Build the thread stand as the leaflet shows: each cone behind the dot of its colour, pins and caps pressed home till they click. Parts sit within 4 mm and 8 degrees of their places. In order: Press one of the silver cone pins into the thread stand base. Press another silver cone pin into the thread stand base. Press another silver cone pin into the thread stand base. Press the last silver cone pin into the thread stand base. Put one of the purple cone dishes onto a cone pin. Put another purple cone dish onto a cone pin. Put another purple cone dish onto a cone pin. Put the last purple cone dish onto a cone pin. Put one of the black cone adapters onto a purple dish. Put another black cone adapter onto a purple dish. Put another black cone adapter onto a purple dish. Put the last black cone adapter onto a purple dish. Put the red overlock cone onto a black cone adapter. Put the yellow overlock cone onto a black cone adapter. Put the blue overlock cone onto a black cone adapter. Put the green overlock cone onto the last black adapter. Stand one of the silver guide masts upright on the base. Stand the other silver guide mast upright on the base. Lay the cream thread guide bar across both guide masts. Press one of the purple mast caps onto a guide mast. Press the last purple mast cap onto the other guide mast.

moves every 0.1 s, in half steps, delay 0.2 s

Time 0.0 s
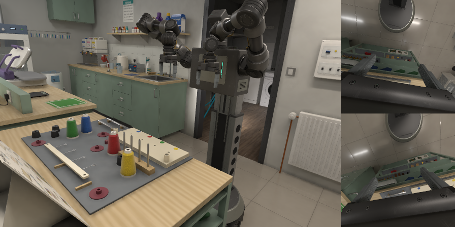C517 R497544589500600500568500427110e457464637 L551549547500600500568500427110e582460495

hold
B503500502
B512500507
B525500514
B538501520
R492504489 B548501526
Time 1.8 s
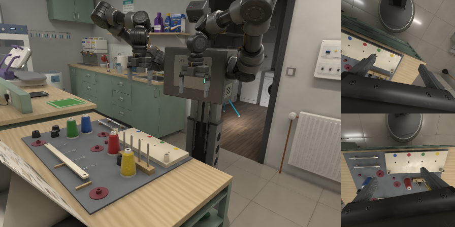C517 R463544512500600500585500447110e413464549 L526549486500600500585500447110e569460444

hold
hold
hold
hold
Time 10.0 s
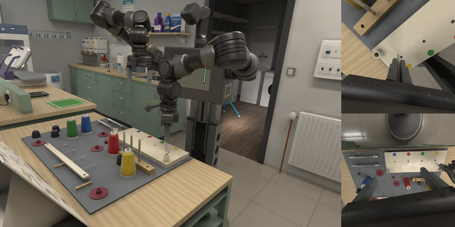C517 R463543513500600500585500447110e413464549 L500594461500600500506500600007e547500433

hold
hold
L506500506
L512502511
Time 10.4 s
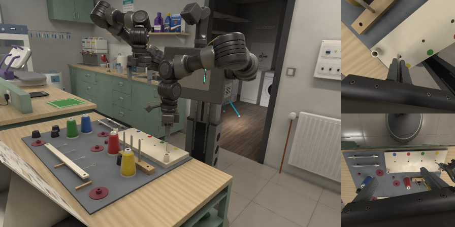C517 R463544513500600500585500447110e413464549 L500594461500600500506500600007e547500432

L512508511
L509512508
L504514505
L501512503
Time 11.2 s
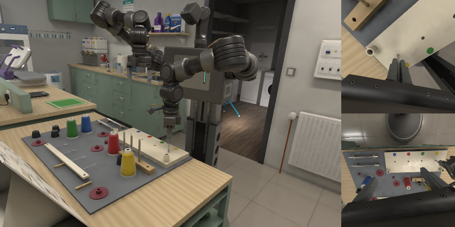C517 R463543513500600500585500447110e413464549 L502597464500600500506500600007e547502432

L500508500
L500516500
L500520500
L501520498
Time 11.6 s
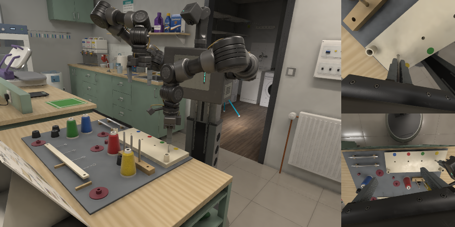C517 R463543513500600500585500447110e413464549 L502598464500600500506500600007e547503432

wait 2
L501506498
L501502498
L501498498
L501496498
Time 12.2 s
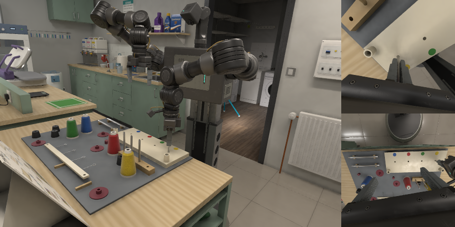C517 R463544513500600500585500447110e413464549 L502600464499600500506500600007e547504432

hold
hold
L500496500498500499523
hold
L500496500
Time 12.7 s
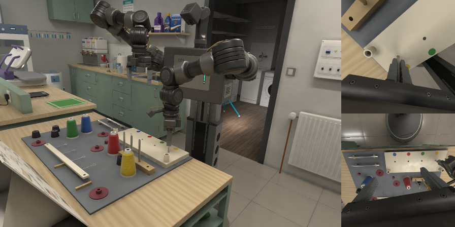C517 R463543513500600500585500447110e413464549 L502600464500600500506500600007e547504432

hold
R496500500500506500460 L500484500
R489502499501518498460e503490515 L500458500
R480504498501532498460e501488522 L500430500
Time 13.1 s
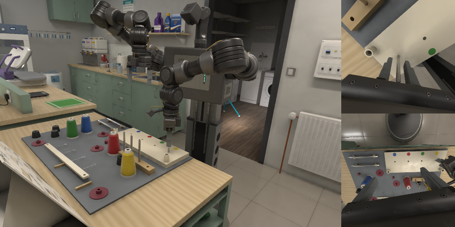C517 R463543513500600500585500447110e412464549 L502599463500600500506500600030e547503432

R474504497504546498461e493496521 L502410501
R470506497504556498500e486504520 L499416502500500500504
R466508495502560497500e484510521 L496438500e513444514
R463508493502562497500e480514523 L492462498e504454516
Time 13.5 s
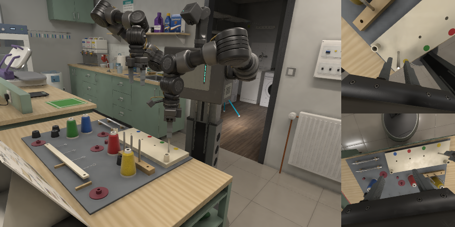C517 R459544512502600501568500427057e411463553 L502584463500600500506500600030e550491433

R463506493503562495500e480514523 L489474496e499462518
R464506495503562495500e489502528 L475482491e488476516
R465506494500562496500e489500528 L451482481e475486520
R466506492499560497500e485510526 L428490473e457498524
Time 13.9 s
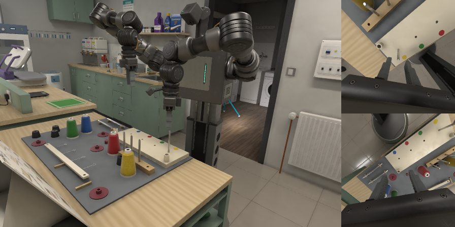C517 R451546511506600502531500405054e408465558 L500576463500600500506500600034e550483437

R464508491499560497500e480518523 L411500466
R463508493500560496500e480520523 L402512462
R463508493499560495500e480520523 L400520461
R464506491498562496500e481518526 L407524465
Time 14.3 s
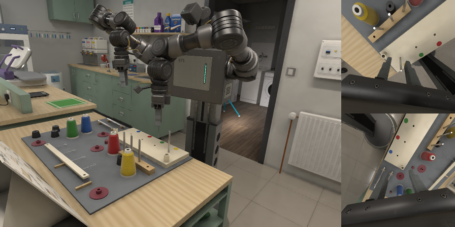C517 R444547509509600499487500401054e404468563 L485575457500600500506500600034e539485443

R466506492498562496500 L425522471
R467506493498560496500 L446516478
R466506492498560496500 L467510486
R464506491497562498500 L482506492
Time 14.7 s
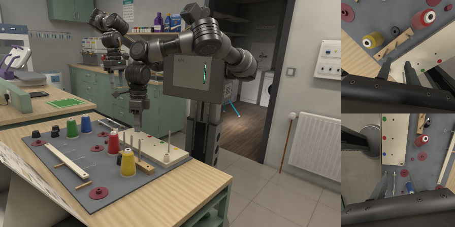C517 R437549508511599493446500416054e401472568 L468579450501600500506500600034e526491452

R464506491495562497500
R464506491495562497500e490512522
R463506493497560498500e493508517
R461506492496560500500e495508513
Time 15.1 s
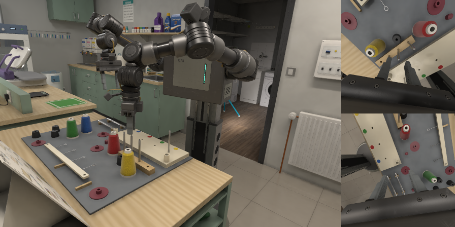C517 R429550506509599486415500447054e398476572 L464580449500600500506500600034e524492453

R461508492496560500500e493510512
R466506492496554500500 L500500500
R473504494496540500500
R483502497497528501500
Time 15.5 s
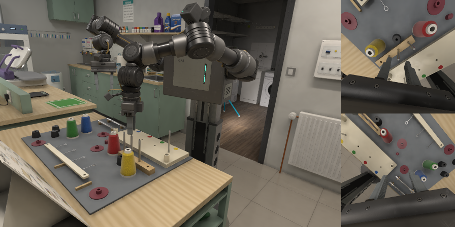C517 R421552504503598481401500487054e397478574 L464580449500600500506500600034e524492453

R491500500499518502500
R497500498499508502500
hold
R500500500
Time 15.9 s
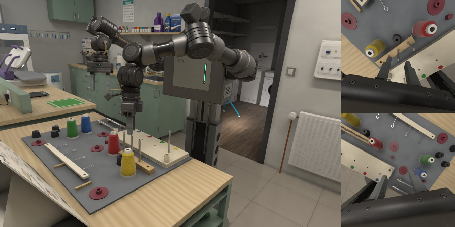C517 R418552504499598479400500505054e396478575 L464580449500600500506500600034e524492453

hold
hold
L502524501
L502550501
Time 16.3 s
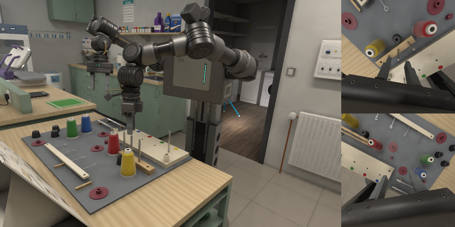C517 R417552503499598479400500505054e396478575 L464580449500600500506500600034e524492453

L500568500
L499572497
L500564500
L500548500
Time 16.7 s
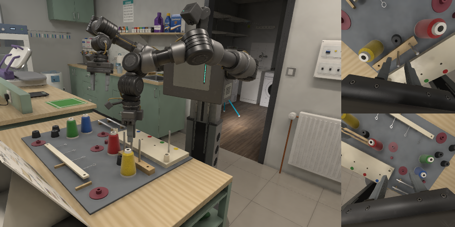C517 R417552503499598479400500505054e396478575 L464593449500600500506500600034e522500452

L502532501
L502522501
L500510500
L500504500
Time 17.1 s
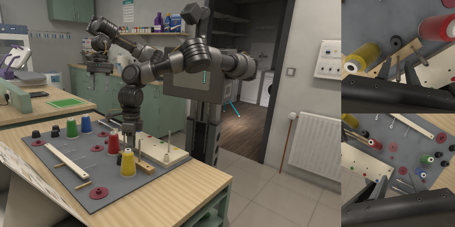C517 R418552503499598479400500505054e396478575 L464601449500600500506500600034e521506452

hold
L502500501500500500466
hold
hold
hold
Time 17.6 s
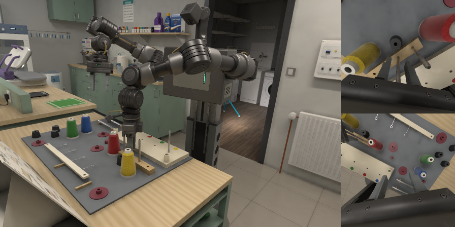C517 R417552503499598479400500505054e396478575 L464601449500600500506500600034e521506452

hold
hold
hold
hold
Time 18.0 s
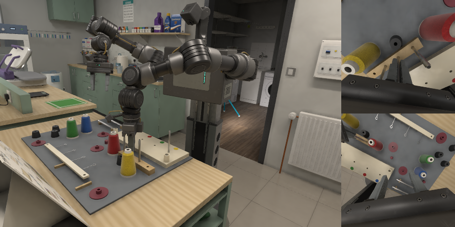C517 R417552503499598479400500505054e396478575 L464601449500600500506500600007e521506452

L500476500
L500454500
L502442504
L505448507
L508460509
